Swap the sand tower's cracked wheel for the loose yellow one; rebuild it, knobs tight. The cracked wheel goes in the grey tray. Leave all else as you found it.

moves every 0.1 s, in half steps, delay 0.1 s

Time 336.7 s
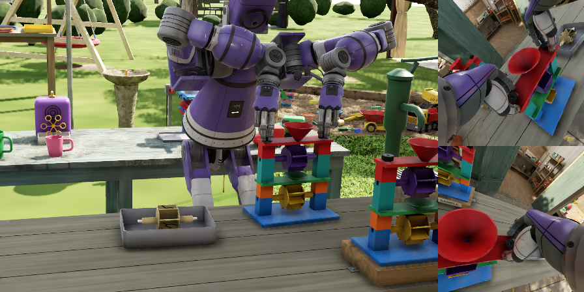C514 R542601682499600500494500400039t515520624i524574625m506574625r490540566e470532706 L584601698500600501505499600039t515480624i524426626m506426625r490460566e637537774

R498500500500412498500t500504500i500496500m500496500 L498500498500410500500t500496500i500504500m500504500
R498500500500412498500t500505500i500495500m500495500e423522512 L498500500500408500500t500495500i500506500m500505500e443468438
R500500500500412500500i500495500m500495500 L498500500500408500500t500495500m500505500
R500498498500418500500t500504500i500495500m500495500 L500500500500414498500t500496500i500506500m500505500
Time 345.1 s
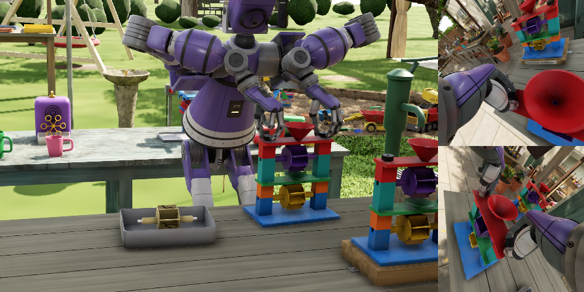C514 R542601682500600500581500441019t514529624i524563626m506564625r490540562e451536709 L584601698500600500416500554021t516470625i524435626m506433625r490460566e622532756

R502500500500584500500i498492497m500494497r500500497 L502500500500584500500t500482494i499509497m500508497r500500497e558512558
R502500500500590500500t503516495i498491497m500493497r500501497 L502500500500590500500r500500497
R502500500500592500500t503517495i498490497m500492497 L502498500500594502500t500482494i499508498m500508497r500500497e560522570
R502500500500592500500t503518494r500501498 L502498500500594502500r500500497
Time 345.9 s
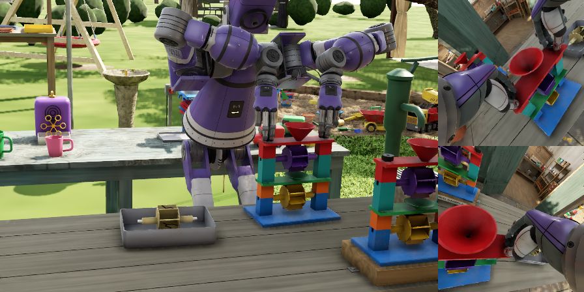C514 R542601682500600500475500403019t514529624i524563626m506564625r490542557e478531705 L584602698500600500521500598018t517469624i524437625m506434625r490460559e640540777

R500500500502542500500t500499500e540498500 L500498498500542500500i500498500
R500500502502526500500t500498500i500502500m500502500 L500498500500526500500t500501500i500498500m500497500
R500500502500506500500t501498500i500502500m500502500 L498500500500508500500t499501500i500497500m500497500
R500502500500490500500t501495500i500506500m500505500r500499501 L500502500500490500500t499505500i500495500m500495500r500500501
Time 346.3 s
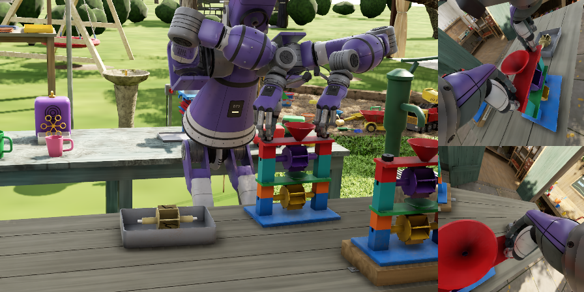C514 R542601682500600500451500413024t514527624i525565626m506566625r490542558e483531705 L584601698500600500546500589023t518472625i524435625m506432625r490460560e641542778

R500500500500470500500t501493500i499510499m500508500r500499504 L500502500500470500500t498509499i500492500m500493500r500500503
R500500500500456500500i499508499m500506500r500499506 L500500500500456500500m500496500r500500504e491480495
R500500500500440500500i499503500r500500506 L498500502500440500500t498504500r500500504
R498500500500428500500t500499500r500500504e434500506 L498500502500428500500
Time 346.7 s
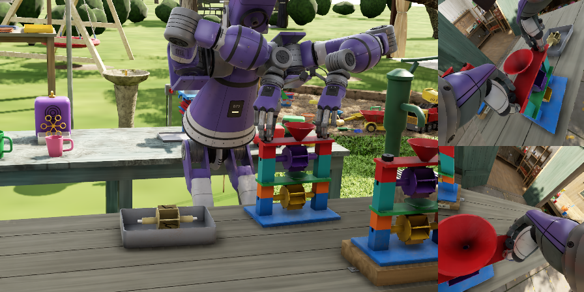C514 R543601682500600500472500404039t515520624i524575625m506573625r490540563e476531705 L584602698500600500524500597038t516480624i524427625m506426625r490460564e639539776

R498500500500418500500 L498500500500416500500
R498500500500412500500t500503500i500498500m500498500r500500501 L500500498500408500500t500497500i500501500m500502500r500500501e456466447
R500500500500410500500t500505500i500494500m500495500 L500500498500406500500t500494500i500504500m500504500
R500500500500410498500t500505500m500495500 L500498500500406500500m500504500
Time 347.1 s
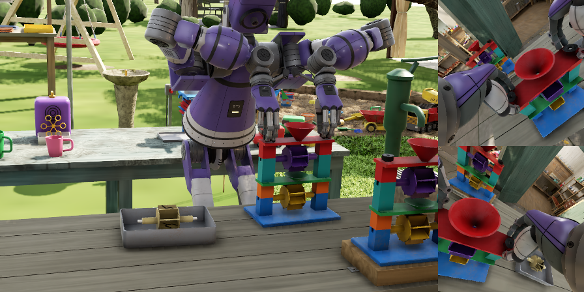C514 R542601682499600500531500405037t515521624i524573626m506573625r490540566e460534707 L584602698500600500465500594037t515479624i524427625m506427625r490460566e631533766

R500500500500416498500t500504500i500494500m500495500e439524513 L498500500502412500500t500495500i500504500m500504500e439482438
R500500498502422498500t500504500i500494500m500495500 L498502500502418500500t500496500i500504500m500504500
R500498498500430500500t500504500i500494500m500495500 L500502500502428498500t500496500i500504500m500504500
R500500498500442498500t500504500i500494500m500495500 L500500502500440498500t500496500i500504500m500499500
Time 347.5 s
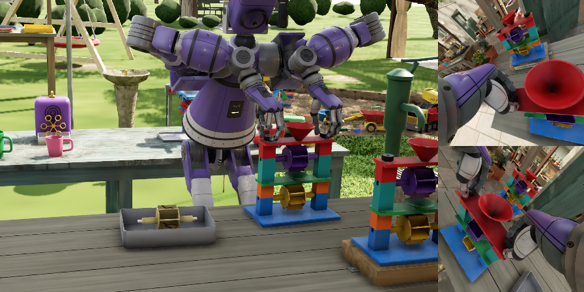C514 R543601682500600500579501438024t515526624i524565626m506566625r490540566e450539709 L584601698499600500417500556026t515473624i524432625m506432625r490460566e620531755

R500500500500458498500t500499500i500499500m500495500 L500500502500458500500t500496500i500499500e468496475
R500500500500474500500t500503499i500497499m500499499 L500500502500474500500t500500499i499500500m500501500
R500500500500492500500t500511497i499494498m500497498r500500499 L500500502502494500500t500494498i499504499m500505499r500500499
R500500502500510500500t501518495i498490497m499494497r500500497 L500502502502510500500t501487496i499508498m500508498r500500497
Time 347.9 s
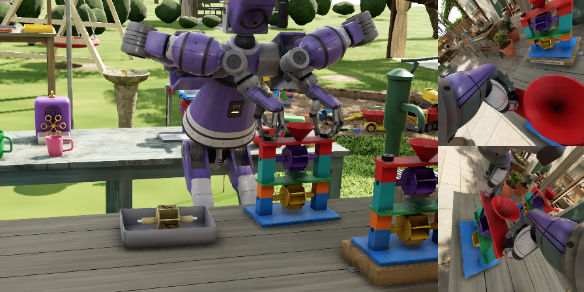C514 R543601682500600500592500461022t515526624i524564626m506563625r490540566e448542708 L584601698500600500405500533023t515471624i524433625m507432625r490460566e616531752

R500500502500528500500m499493497e503480505 L500500500500530500500t502483495i499510498m499509497
R500500502500544502500i499490497r500500497 L500500500500546500500t501490497i499507498m499506498r500500497
R500500500500560502500t503517496r500500497 L500500500500562500500r500500497
R500500500500572500500t504518495i498489496m500493497 L500500500500574500500t500490497e551508546
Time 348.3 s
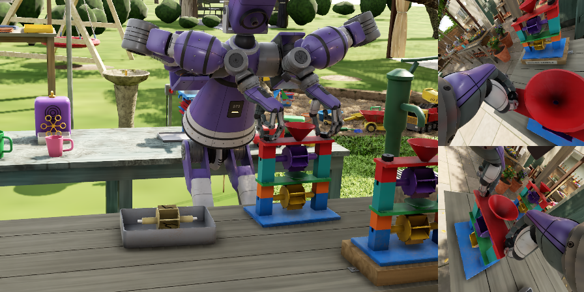C514 R542602682500600500581500441019t513528624i524563626m506563625r490540562e451537709 L584601698500600500416500554020t516469624i524434625m506434625r490460563e621531756

R500500500500582500500m500492497r500500497 L500500500500584502500r500500497
R502500500500588500500e566470490 L500500500500590502500e561516564
R502500500500594500500r500501497 L500500500500594500500i499505499r500499497
R502500500500592500500 L500500500498592500500t501488497
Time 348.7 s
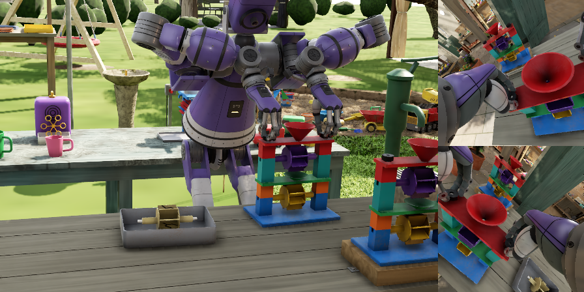C514 R542602682500600500535500406019t513528624i523562625m506562625r490541559e462532707 L584602698500600501461499592020t515469624i523435625m506434625r490460559e633534769

R502500500500588500500e588480494 L500500500498590502500r500499498e540526553
R502500500500580502500t506518494r500501499 L500500500500582502500i500506499r500499498
R502500500500570502500 L498498498500572500500t501487496
R502500500500558500500t505515496i499491498m500494498 L498500498498558500500t501489497i500505499r500499499
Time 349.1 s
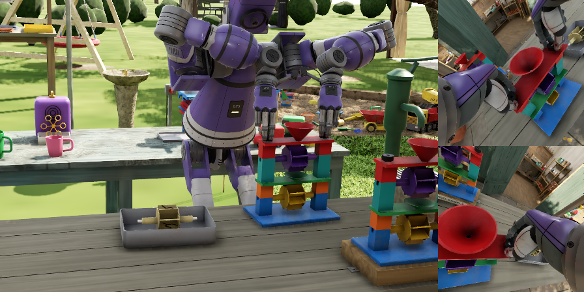C514 R542602682500600500475500403019t513529624i523563625m506562625r490542557e478530706 L585602698500600500521500598020t515469624i523435625m506434625r490458556e640539777

R502500502500542500500t501506499i500497499m500498499 L498500498498542500500t501496499i499501499m500502499r500500501
R502500502502526500500t499499500i500500499m500501500r500499501 L498498500500528502500t501500500i499499500m500499500
R502500502502514500500t499498500i499501499 Lt500501500i500498500m500498500r500501501
R502500502t500498500i499501500m500501500 L498500500500506500500t500501500i500497500m500497500
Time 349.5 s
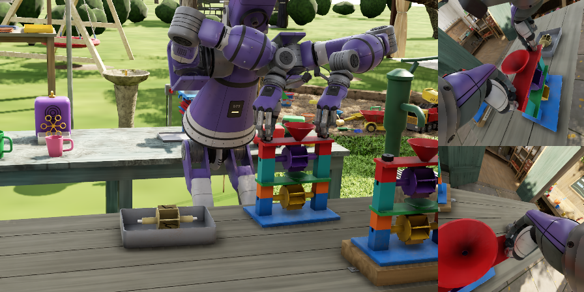C514 R542601682500600500451499413022t512528624i524564625m506564625r490542557e483530706 L584601698499600500547501588023t515471624i523434625m505433625r490458557e641542778

Rt501497500i500502500m500501499 Lt500501500i500497500m500497500
Rt501495500i500505500m500505499 Lt500505500i500494500m500495500r500500501
Rt501493501i500509500m500509500r500499504 Lt500508499i500495500m500495500r500501504
Rt502495500i500507500r500499506 Lt501507500r500501506
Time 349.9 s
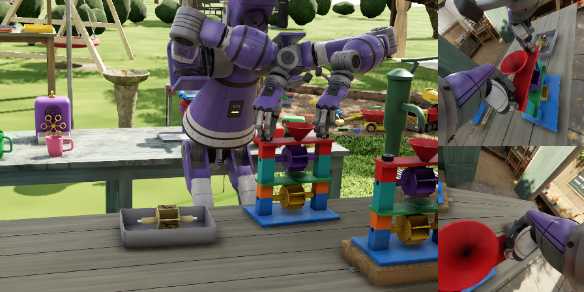C514 R542601682500600500450500414030t513524624i524569625m506568625r490541558e484531706 L584601698499600500548501588031t514475624i523429625m506429625r490459558e641542778

R500500500500498500500m500504500r500499506 L500500500500498500500i501498500m501499500r500501506
R500500500500492500500t501499500r500500504e493492503 L500500500500492500500t500501500r500500504
R500500500500482500500r500500503 L500502500500484500500r500500503
R500500500500468500500 L500502500500474498500e492482497
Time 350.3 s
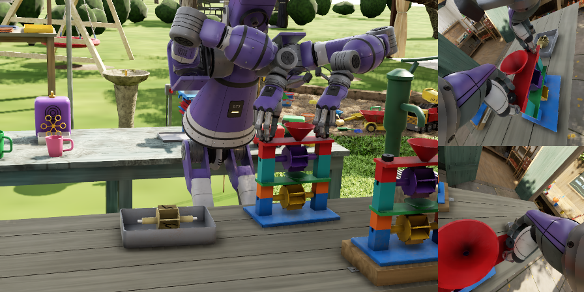C514 R543601682500600500453500412040t515520624i524574625m506574625r490540564e483530706 L584601698499600500545501589039t515481624i524426625m506426625r490460565e641541778

R498500500500454500500 L500500500502462498500
R498500498500438500500 L500500502502448500500
R500498498500426498500e431506503 L500500500500438500500
R500500500500416498500 L500500500500430500500
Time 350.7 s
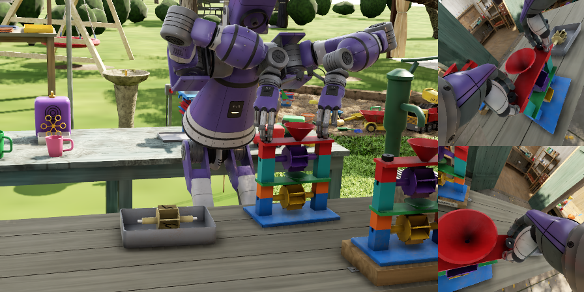C514 R542602682499600500488500401040t515519624i524574625m506574625r490540566e472531706 L584602698500600500516500599039t515480624i524426625m507427625r490460566e638537776

R498500500500412500500t500504500i500497500m500498500e416516509 L498498500500426500500t500497500i500503500m500502500
R498502500500408500500t500506500i500495500m500496500 L498500500500424500500t500496500i500504500m500504500
R500500500500410500500i500495500 L498500498500424500500i500504500e455474449
R500500500500414498500t500505500i500495500m500496500 L500502500500428500500t500497500i500504500m500504500
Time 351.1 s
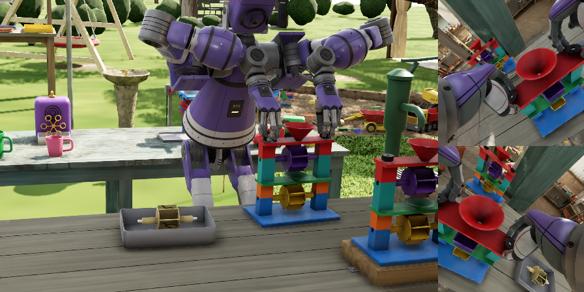C514 R543602682499600500548500412032t515524624i524571625m506571625r490540566e456535708 L584601698500600500465500594033t515477624i524430625m506429625r490460566e631533767

R498500500502422500500t500504500i500495500m500496500 L500500500500434500500t500497500i500504500m500504500
R498500498500432500500t500504500i500495500m500496500e473518506 L500500500500444500500i500504500m500504500
R500498498500446498500t500504500i500495500m500496500 L500500500500456500500t500497500i500499500m500499500e466488470
R500498498500462498500t499500500i500495500m500496501 L500500502500470500500t500497500
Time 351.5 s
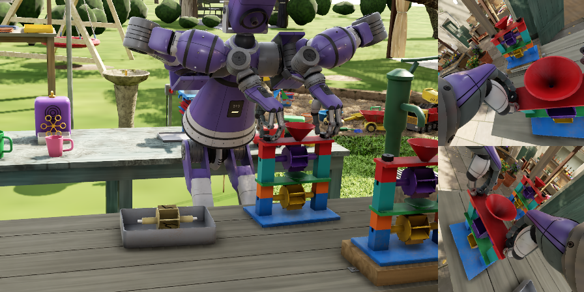C514 R542602682500600500586500449023t516527625i524565625m506567625r490540566e449539709 L584602698500600500428500570026t515474624i524433625m507433625r490460566e623531759

R500500500500478500500t499501500i500499500m500501501 L500500500500484500500t500497500
R500502500500496500500t500509498i499497499m500498499r500500499 L500502500502500500500t500497500
R500502500500514500500t501517495i499494498m500495497r500500497 L500500500500516500500t500497500
R500500500500534500500t501521493i499491497m500492496 L500500500500534500500t500497500
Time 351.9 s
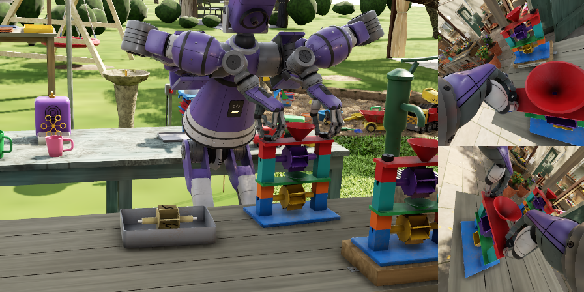C514 R542601682500600500591500459021t516528625i524563626m506565625r490540565e449540709 L584602698500600500423500564025t515471624i524431625m507431625r490460566e623530758

R500500500500550502500t501519494r500500497 L500500500500550500500t500501500
R500500500500562500500i498490497m500491497r500500497e526470500 L500500500500564500500t500496499i499503500m500503500e542510545
R500500500500572500500 L500500500500576500500t501489497i499506499m500506499r500500497
R500500500500580500500r500500497 L500500500500582500500t501483495i499509498m499508497
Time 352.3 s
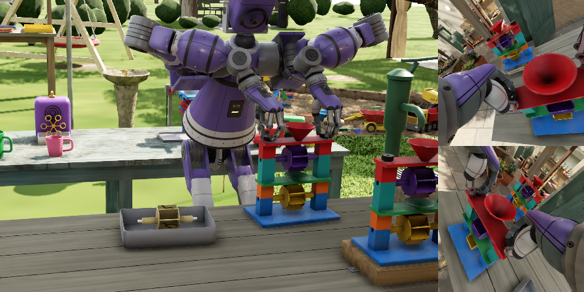C514 R542602682500600500570500429019t514530624i524562625m506566625r490540561e453535709 L584602698500600500452500588022t516470624i524433625m507432625r490460566e631533766

R500500500500586500500t503518495e564474490 L502500500500586500500r500500497e548526558
R500500500500582500500r500501497 L502500500500582502500t500485495i499508498m500508497r500500497
R500500500500578500500t503513497i499494498m499493498r500500499 L502498500500580502500t500489497i499505499m500506499r500500498
R500500500502568500500t501504499i500498499m500498499r500500501e568484494 L502498498498570502500t500497500i500502500m500502500r500500501e520520525
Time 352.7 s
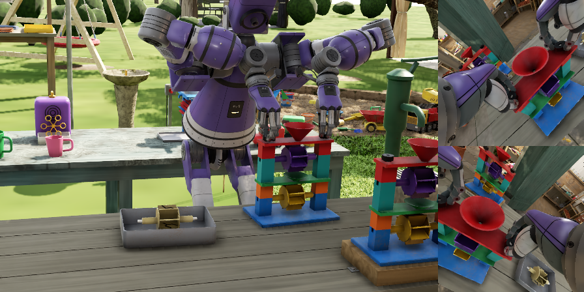C514 R542601682500600500520500402019t514530624i524562625m506566625r490541558e466531707 L584602698500600501509499600019t517468624i524434625m506433625r490460561e639538776

R500500500500556500500t500499500i500501500m500501500 L500500498498558502500t500501500i500499500m500499500
R500500502500540500500t500499500i500501500m500501500 L500500500500540500500t500501500i500499500
R500500502500524500500t500498500i500502500m500501500 L500500500500524500500t499501500i500498500m500497500
R500500500500502500500t500497500i500502500m500502500 L500500500500504500500t499502500i500497500m500497500
